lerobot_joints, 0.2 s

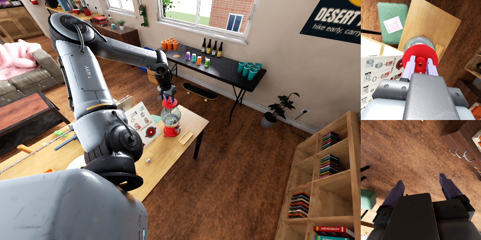R joints 31 -1 -2 69 2 -100 0, 601 -233 128, 0 0 -100, 0 -100 0, 94. L joints 35 128 -66 111 -49 10 142, 214 693 331, 14 18 -97, 80 -60 0, 31. Torso joints 538. Base. Head 80 50. Camera 173 76 867, 11 63 -77, 98 -18 0
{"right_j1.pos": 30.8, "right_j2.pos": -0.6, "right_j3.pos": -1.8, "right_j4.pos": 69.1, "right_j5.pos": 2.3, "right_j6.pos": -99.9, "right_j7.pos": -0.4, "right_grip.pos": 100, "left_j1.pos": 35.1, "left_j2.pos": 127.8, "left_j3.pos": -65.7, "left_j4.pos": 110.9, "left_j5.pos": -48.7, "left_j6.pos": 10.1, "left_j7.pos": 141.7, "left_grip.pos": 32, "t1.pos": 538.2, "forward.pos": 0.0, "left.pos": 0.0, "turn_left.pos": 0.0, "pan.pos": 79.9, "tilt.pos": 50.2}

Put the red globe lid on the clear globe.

{"right_j1.pos": 30.8, "right_j2.pos": -0.6, "right_j3.pos": -1.8, "right_j4.pos": 69.0, "right_j5.pos": 2.3, "right_j6.pos": -99.8, "right_j7.pos": -0.4, "right_grip.pos": 100, "left_j1.pos": 34.7, "left_j2.pos": 126.3, "left_j3.pos": -66.6, "left_j4.pos": 110.1, "left_j5.pos": -48.3, "left_j6.pos": 9.4, "left_j7.pos": 141.6, "left_grip.pos": 22, "t1.pos": 538.2, "forward.pos": 0.0, "left.pos": 0.0, "turn_left.pos": 0.0, "pan.pos": 79.9, "tilt.pos": 50.2}
